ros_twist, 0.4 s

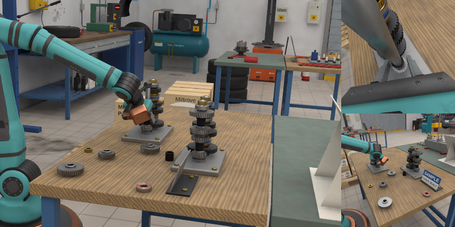R 509 218 78, 18 68 -71, 97 -26 -1, 46. Base. Camera 983 -1557 536, -20 95 -23, 97 22 5

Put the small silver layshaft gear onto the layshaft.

twist: {linear: {x: -0.009, y: -0.032, z: -0.002}, angular: {x: 0.00, y: 0.00, z: 0.00}}
gripper: {position: 0.046}
cmd_vel: {linear: {x: 0.000, y: 0.000}, angular: {z: 0.000}}
